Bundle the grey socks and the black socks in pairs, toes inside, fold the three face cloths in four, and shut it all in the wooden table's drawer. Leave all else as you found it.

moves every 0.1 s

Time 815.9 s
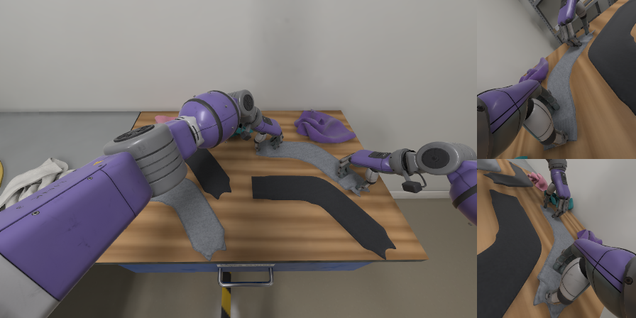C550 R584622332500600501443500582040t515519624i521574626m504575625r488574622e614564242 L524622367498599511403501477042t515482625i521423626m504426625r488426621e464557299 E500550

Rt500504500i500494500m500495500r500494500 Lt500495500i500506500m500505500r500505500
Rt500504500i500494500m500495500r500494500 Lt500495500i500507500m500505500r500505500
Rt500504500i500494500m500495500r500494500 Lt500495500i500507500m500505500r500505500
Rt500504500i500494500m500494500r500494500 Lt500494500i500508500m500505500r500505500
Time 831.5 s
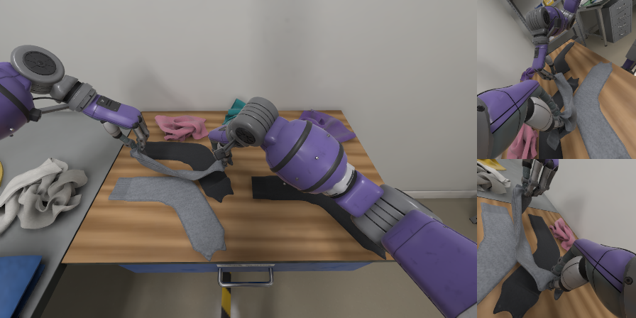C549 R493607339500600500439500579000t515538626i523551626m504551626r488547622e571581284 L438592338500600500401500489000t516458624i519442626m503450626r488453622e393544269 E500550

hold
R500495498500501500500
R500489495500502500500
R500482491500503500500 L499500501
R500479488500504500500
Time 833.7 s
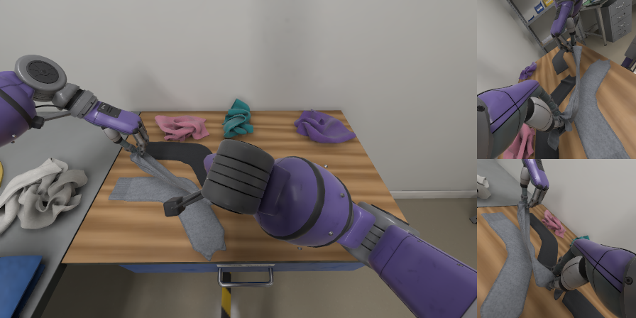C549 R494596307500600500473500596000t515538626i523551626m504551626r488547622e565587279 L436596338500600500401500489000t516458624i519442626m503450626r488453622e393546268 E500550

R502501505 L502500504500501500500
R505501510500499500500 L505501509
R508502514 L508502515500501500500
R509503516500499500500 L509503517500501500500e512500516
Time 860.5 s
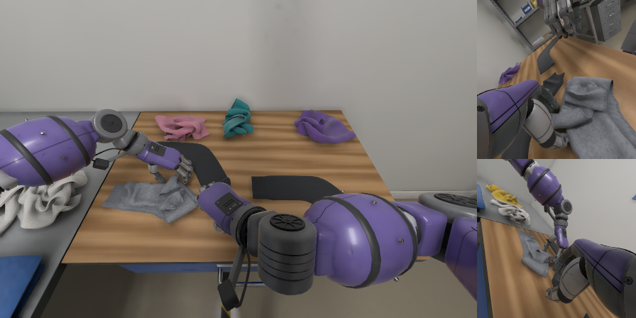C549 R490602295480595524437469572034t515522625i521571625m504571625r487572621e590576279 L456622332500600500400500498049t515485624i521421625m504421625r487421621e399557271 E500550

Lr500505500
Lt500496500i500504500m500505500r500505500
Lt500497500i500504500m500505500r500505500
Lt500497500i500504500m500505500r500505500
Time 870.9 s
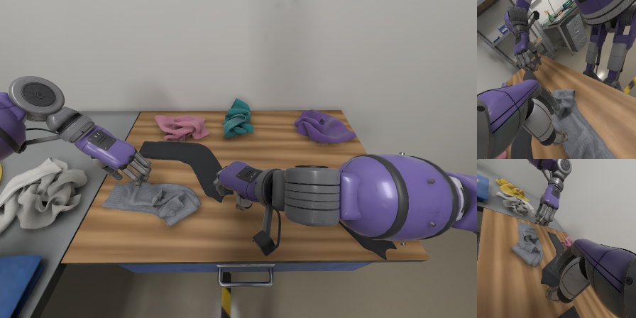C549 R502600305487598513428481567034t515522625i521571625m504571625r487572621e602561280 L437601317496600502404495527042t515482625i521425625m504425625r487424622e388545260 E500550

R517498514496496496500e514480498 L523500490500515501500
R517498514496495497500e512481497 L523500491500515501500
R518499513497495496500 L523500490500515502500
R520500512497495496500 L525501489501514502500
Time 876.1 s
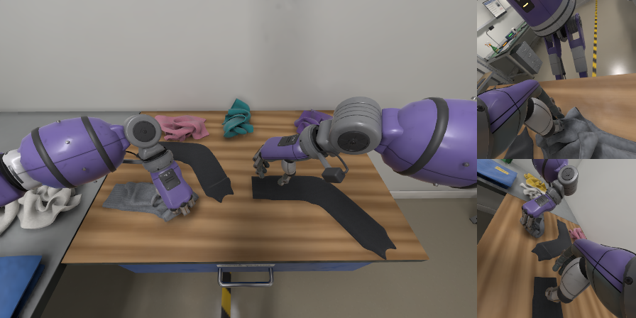C549 R526599319499600500413499549034t515522625i521571625m504571625r487572621e614545275 L465619308494600508436490576000t516464624i522449626m505449626r488453622e403558276 E500550

L496484502498496498500
L495485503497495498500
L493486503497494498500
L491487504498493498500
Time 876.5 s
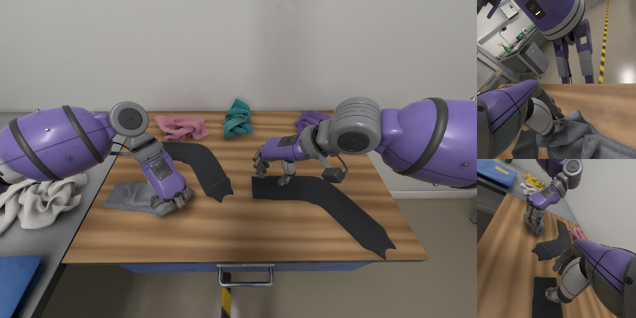C549 R526599319499600500413499549034t515522625i521571625m504571625r487572621e614545275 L462612309496600504430495571000t516464624i522449626m505449626r488453622e401555275 E500550

L490488505498493498500
L489489506498493498500
L489491506498494498500
L490494505498495498500
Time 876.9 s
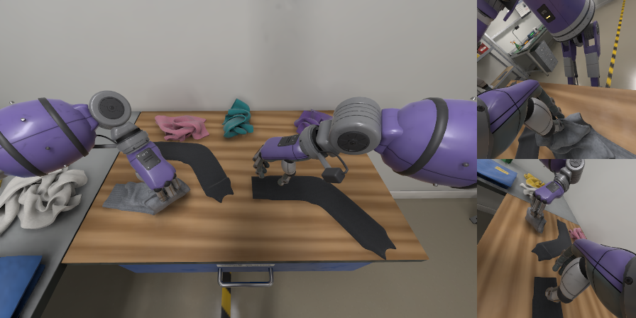C549 R526599319499600500413499549034t515522625i521571625m504571625r487572621e614545275 L457608311499600501423499564000t515464624i522449626m505449626r488453622e398553272 E500550

L493497504499496499500
hold
L499499500
hold
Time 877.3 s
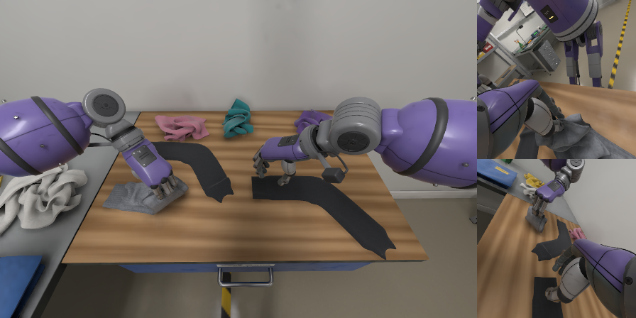C549 R526599319499600500413499549034t515522625i521571625m504571625r487572621e614545275 L456607312500600500421500562000t515464624i522449626m505449626r488453622e397552271 E500550

L500500500
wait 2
L497499501499499499500
L494498502499497498500
L490497503498495497500
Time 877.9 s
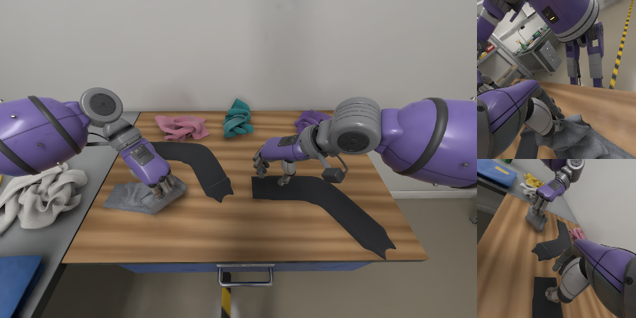C549 R526599319499600500413499549034t515522625i521571625m504571625r487572621e614545275 L455607312501600499420502560000t515464624i522449626m505449626r488453622e396552271 E500550

L487496504498493496500
L485497505498492496500
L484498505497492496500
L484499504497492495500
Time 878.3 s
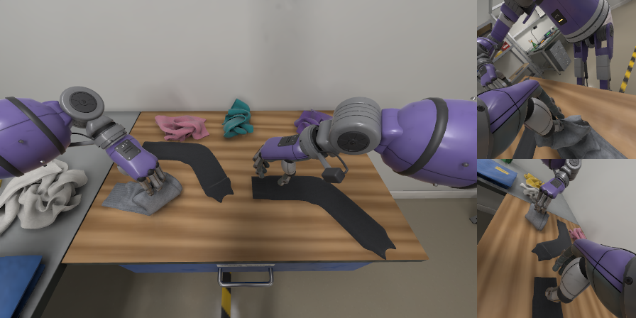C549 R526599319499600500413499549034t515522625i521571625m504571625r487572621e614545275 L449605314508600496414509551000t515464624i522449626m505449626r488453622e394552267 E500550

L483500504497491495500
L483502504497492495500
L484504503498493495500
L484506503498493495500
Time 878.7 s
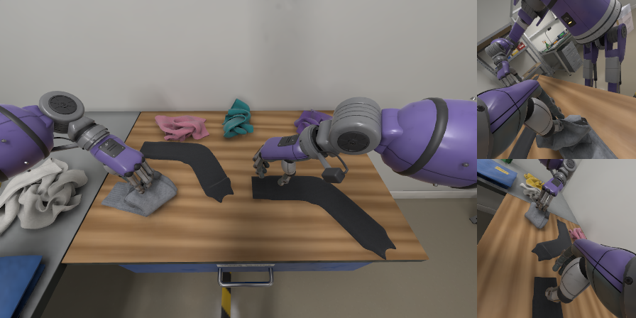C549 R526599319499600500413499549034t515522625i521571625m504571625r487572621e614545275 L442606316516598493410518539000t515463624i522449626m505449626r488453622e392552264 E500550

L484508502498493495500e497500496
L485510502498493496500
L486511502498493496500
L488512501499494495500
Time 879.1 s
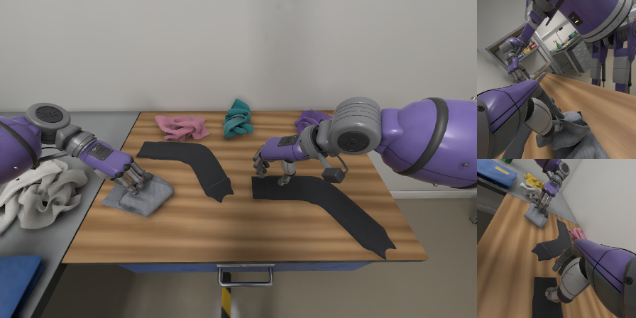C549 R526599319499600500413499549034t515522625i521571625m504571625r487572621e614545275 L436610316524597492408525529000t514463624i522449626m505448626r488453622e391553262 E500550

L490513501499495495500
L492514501499496496500
L494513500499496497500
L495511500499496497500
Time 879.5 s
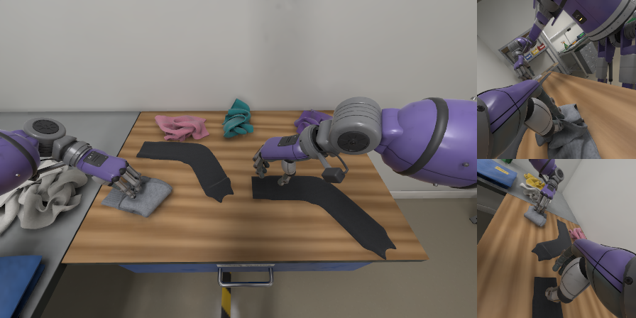C549 R526599319499600500413499549034t515522625i521571625m504571625r487572621e614545275 L432615317531595493408532522000t514463624i522449626m505448626r488453622e391556261 E500550

L497508500
L498504500500499499500
hold
L500500500
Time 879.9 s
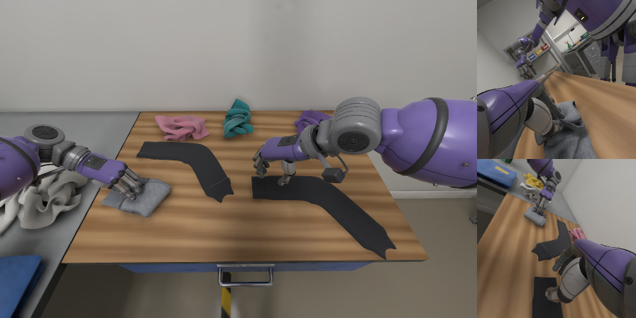C549 R526599319499600500413499549034t515522625i521571625m504571625r487572621e614545275 L431617317533594493408534520000t514463624i522449626m505448626r488453622e392557260 E500550

hold
hold
L499500497500499500500
L499500495500498500500
L499500493500497500500
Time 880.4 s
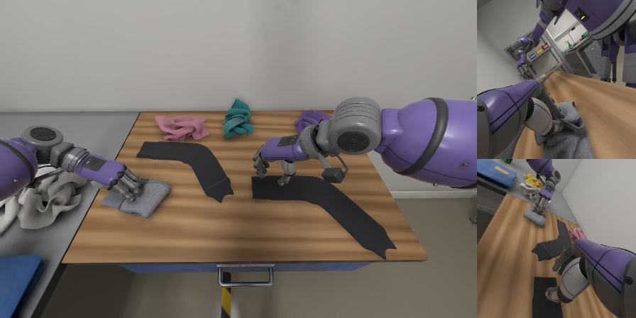C549 R526599319499600500413499549034t515522625i521571625m504571625r487572621e614545275 L431617316533594494408534518000t514463624i522449626m505448626r488453622e391556259 E500550

L498501492500497500500
L499503493500498500500
L499504496
L500506498
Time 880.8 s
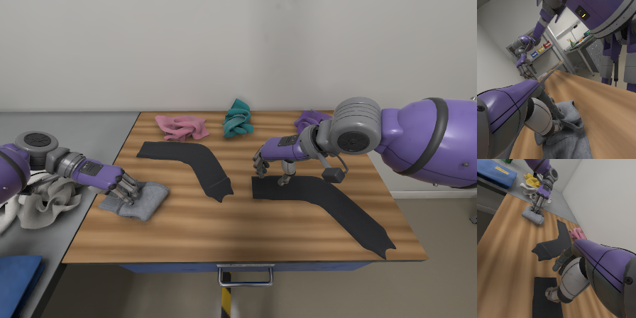C549 R526599319499600500413499549034t515522625i521571625m504571625r487572621e614545275 L431618313533594495407534515000t514463624i522449626m505448626r488453622e389555256 E500550

L500506499
L500504499
hold
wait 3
Lt504475489i497517492m499509495r499499500
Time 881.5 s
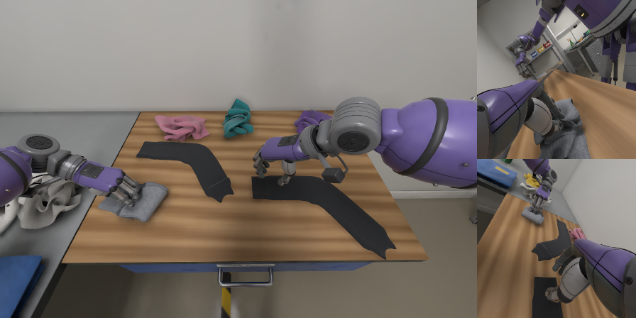C549 R526599319499600500413499549034t515522625i521571625m504571625r487572621e614545275 L431620313534594495407534515000t514463624i522449626m505448626r488453622e389556256 E500550

L499500500t502488495i498504497m499499497r499492501
L498500500t502505499i499488500m499488499r500484501
L498499501t502513501i500483501m500485500r500483500
Lt502516501i500483499m500485500r501489499
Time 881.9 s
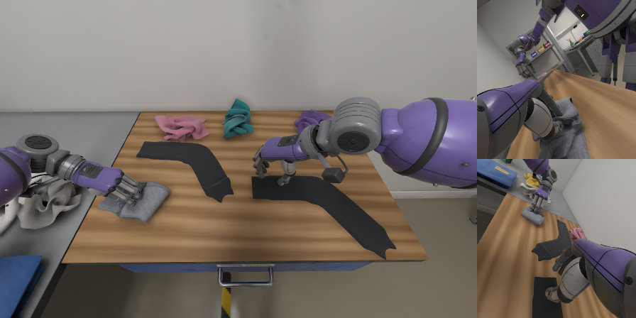C549 R526599319499600500413499549034t515522625i521571625m504571625r487572621e614545275 L430620313534594495407534516014t515467623i521439626m504438625r487438622e389556256 E500550

L499499501t500510501i500491499m500492500r500492499
L498499500t500505500i500497499m500498500
L498499500
L498499500i500501500
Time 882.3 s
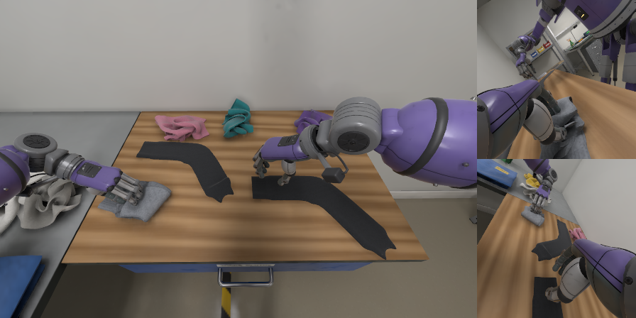C549 R526599319499600500413499549034t515522625i521571625m504571625r487572621e614545275 L429619313534594495407534515031t515476624i521430625m504430625r487431621e389556256 E500550

Lt500500501i500499500r500501500
L499499501t500495500i500501500m500501500r500504500
L499499500t500490498i500504499m500502499
Lt500489497i500506499m500503499r500503500
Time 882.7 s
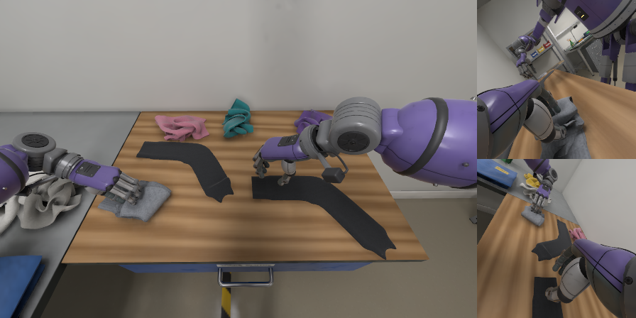C549 R526599319499600500413499549034t515522625i521571625m504571625r487572621e614545275 L429619313533594495407534515025t515472624i521432625m504432625r487434621e389556256 E500550

L500499500t500494499i500503500r500502500
L499495500t500500501m500501500r500502500
L499490500500501502500t500503502i500499501r500502500
L498486500501501504500t500503501m500501500r500502500
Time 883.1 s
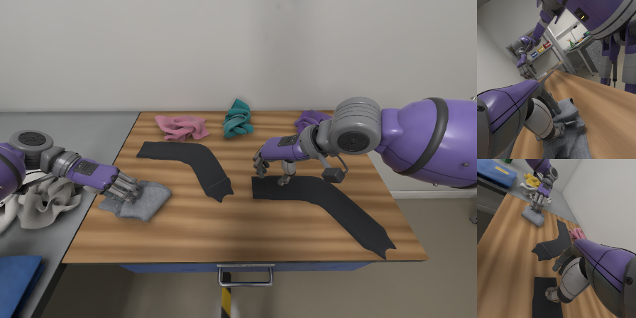C549 R526599319499600500413499549034t515522625i521571625m504571625r487572621e614545275 L429617313532594494407533516019t515468623i521434625m504433624r487436621e388555255 E500550

L498483501501502505500t500508501i500497501m500497501r500494500
L499482501501503505500i500497500e496487500
L501483500501503506500
L503484500502505507500
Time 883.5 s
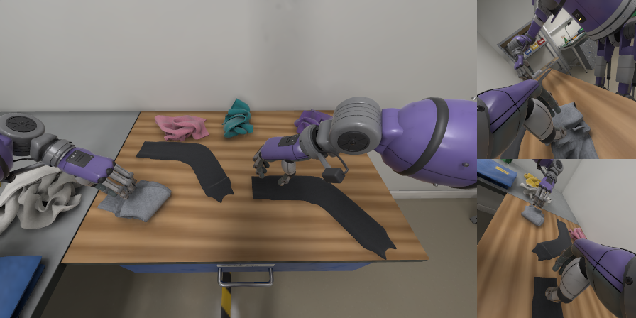C549 R526599319499600500413499549034t515522625i521571625m504571625r487572621e614545275 L428609313524597495405525520029t515475624i521431625m504431625r487431621e387549255 E500550

L505486500502508508500
L509488501503509509500
L512490501503508509500
L514492501503508509500
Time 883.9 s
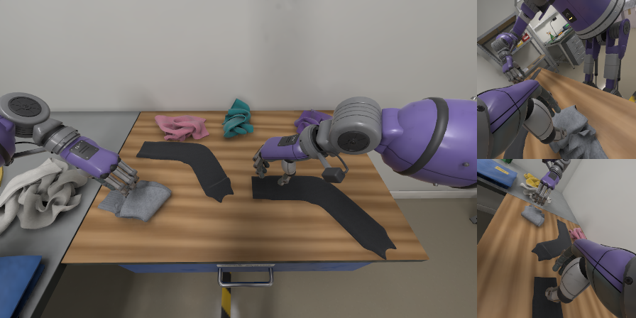C549 R526599319499600500413499549034t515522625i521571625m504571625r487572621e614545275 L431604313511599497406511532030t515476624i521431625m504431625r487430621e387547257 E500550

L515494501502507508500
L513496501502505506500
L509498501502504504500
L505499500
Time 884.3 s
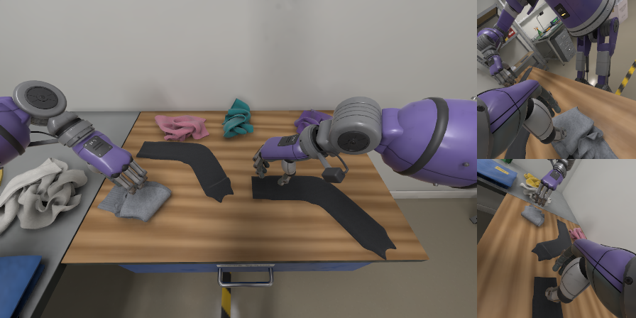C549 R526599319499600500413499549034t515522625i521571625m504571625r487572621e614545275 L436602314501600500408500540030t515476624i521431625m504431625r487430621e388547260 E500550

L502500500
hold
hold
L495500500499499500500t500502500i500498500m500498500r500498500
L489500501499498500500
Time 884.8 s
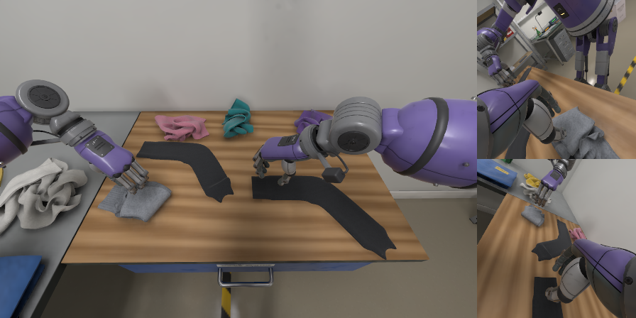C549 R526599319499600500413499549034t515522625i521571625m504571625r487572621e614545275 L436602314500600500408500540031t515476624i521430625m504430625r487430621e388547260 E500550

L483501503500497500500
L479502504500496499500
L477504504500496499500
L477505504500496499500
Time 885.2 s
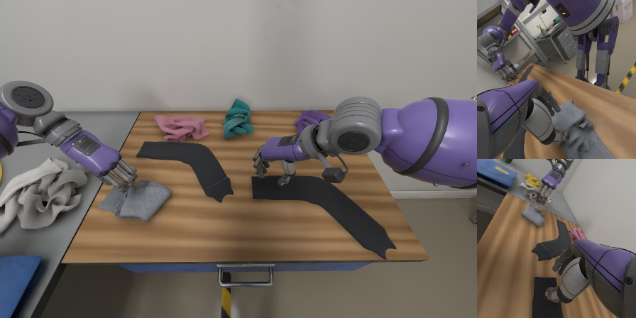C549 R526599319499600500413499549034t515522625i521571625m504571625r487572621e614545275 L427603316502600500406502535034t515477624i521429625m504429625r487428622e387547258 E500550

L478505504500495499500
L480506503499495499500
L481509503499495499500
L483512504500495499500
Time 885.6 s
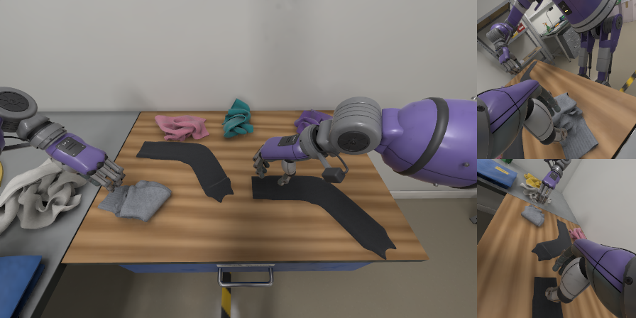C549 R526599319499600500413499549034t515522625i521571625m504571625r487572621e614545275 L418606317504600499404504528034t515477624i521429625m504429625r487428622e387547257 E500550

L484516504500495500500
L486521503500496500500e502502503
L491523502500497499500e503505504
L495523502500498499500
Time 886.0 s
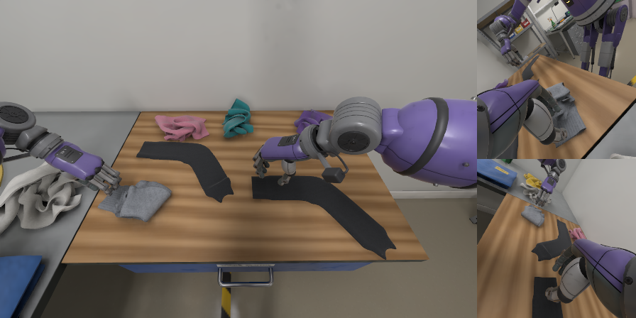C549 R526599319499600500413499549034t515522625i521571625m504571625r487572621e614545275 L412614318505600499403505522034t515477624i521429625m504429625r487428622e388549258 E500550

L498523501500499500500
L500519500
L501515500
L501511500
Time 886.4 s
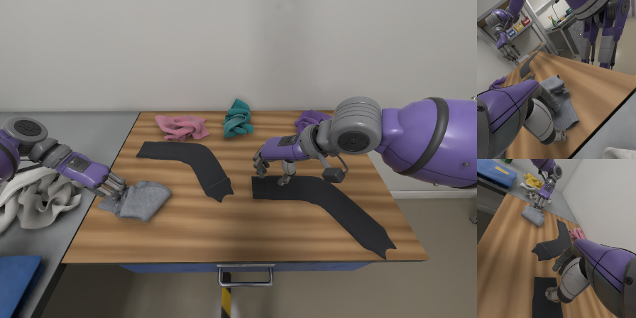C549 R526599319499600500413499549034t515522625i521571625m504571625r487572621e614545275 L412623319506600499402506521034t515477624i521429625m504429625r487428622e390553260 E500550

L500506500
hold
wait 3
L501503499t500497500i500503500m500504500r500504500
L502503499t500496500i500504500m500505500r500505500
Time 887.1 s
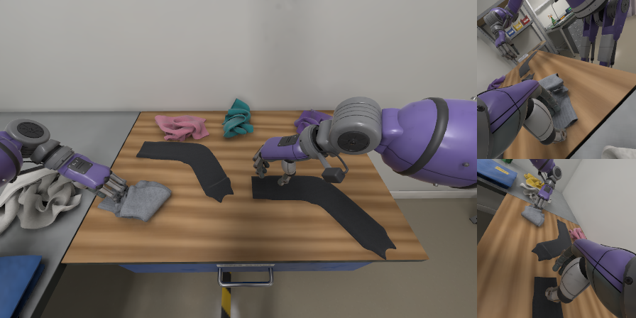C549 R526599319499600500413499549034t515522625i521571625m504571625r487572621e614545275 L412624319505600499402505521033t515477624i521429625m504430625r487429622e390553260 E500550

Li500504500m500505500r500505500
L503503499t500495500i500504500m500505500r500505500
Lt500495500i500504500m500505500r500505500
L502503499t500495500i500504500m500505500r500505500
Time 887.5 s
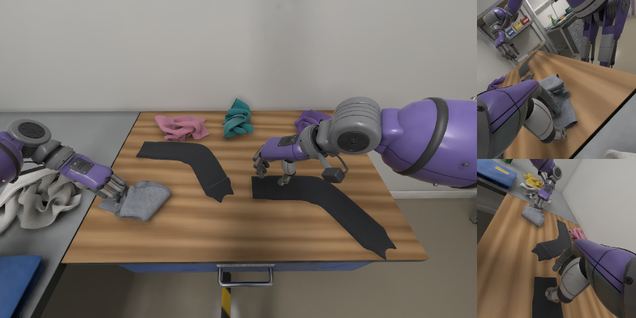C549 R526599319499600500413499549034t515522625i521571625m504571625r487572621e614545275 L413623318505600499402505521025t515476625i521434625m504436626r487436622e390553260 E500550

L502503499t500494500i500505500m500506500r500505500
L503503499t500493500i500505500m500506500r500505500
Lt500493500i500505500m500506500r500505500
L502503499t500493500i500505500m500506500r500505500
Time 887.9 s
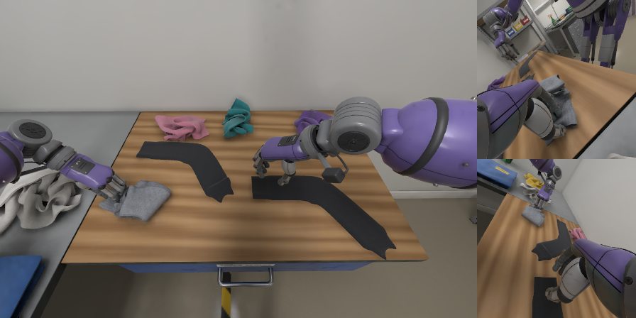C549 R526599319499600500413499549034t515522625i521571625m504571625r487572621e614545275 L414623318505600499402505521015t515471625i521439626m504443626r487443622e390553259 E500550

L502503499t500492500i500506500m500506500r500505500
L502503499t500492499i500506500m500506499r500505500
Lt500492499i500506500m500506499r500505500
Lt500493499i500506499m500505499r500505500
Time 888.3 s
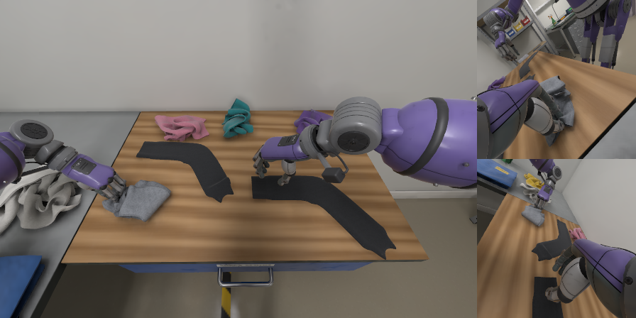C549 R526599319499600500413499549034t515522625i521571625m504571625r487572621e614545275 L415623318506600499402506521001t515463625i521445626m504450626r487449622e390553259 E500550

Lt500494500i500504500r500504500
Lt500493499i500503499m501502499
Lt501486495i499509497m501505498
Lt502475490i498516494m501509496
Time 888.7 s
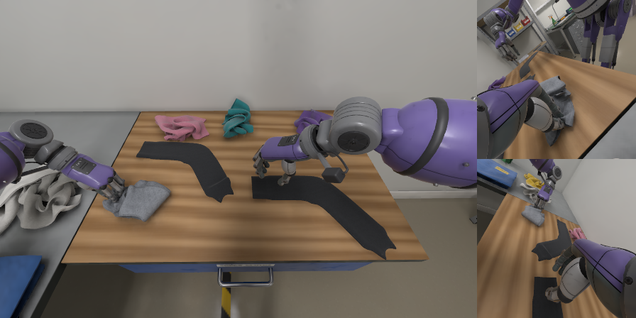C549 R526599319499600500413499549034t515522625i521571625m504571625r487572621e614545275 L415623318506600499402506521000t515461625i521446626m504450626r487453622e390553259 E500550

Lt503468484i498520491m501512494
Lt503468485
Lt504468485i499520491
Li498520491
hold
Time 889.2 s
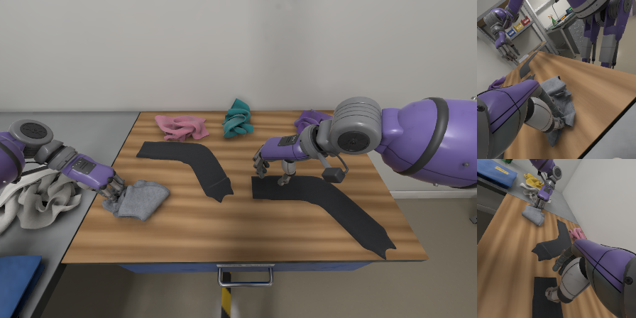C549 R526599319499600500413499549034t515522625i521571625m504571625r487572621e614545275 L415623318506600499402506521000t516461625i522447626m503454625r487453622e390553259 E500550

hold
L499501499500500501500
L500498499
L501493499500500502500
L502488500500500502500
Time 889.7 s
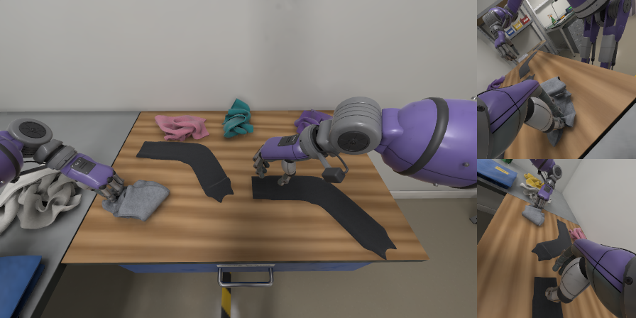C549 R526599319499600500413499549034t515522625i521571625m504571625r487572621e614545275 L415622318504600499402504521000t516460625i522447626m503454625r487453622e389552258 E500550

L503485500501500502500
L504484499501500502500
L504485499500500502500
L505486499500500502500
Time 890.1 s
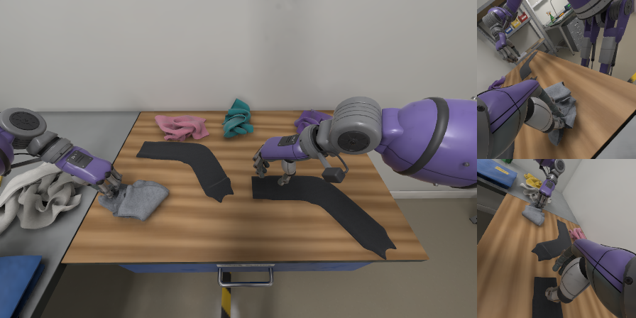C549 R526599319499600500413499549034t515522625i521571625m504571625r487572621e614545275 L416615318501600500402501521000t516460625i522447626m503454625r487453622e387549257 E500550

L507486499500501503500
L508487499500501503500
L511488498501501503500
L512488498501502503500
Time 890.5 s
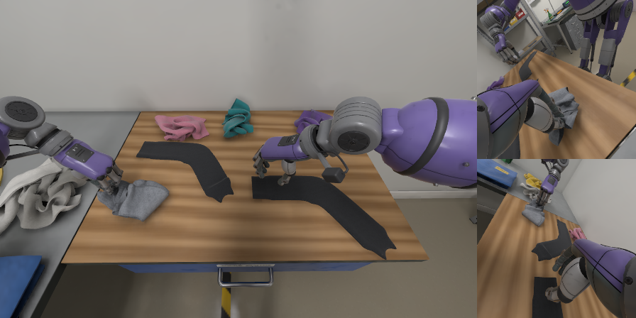C549 R526599319499600500413499549034t515522625i521571625m504571625r487572621e614545275 L420610317496600501403496522000t516460625i522447626m503454625r487453622e386547255 E500550

L511489498
L511491498500501502500e499493500
L509493498
L507495498500501502500
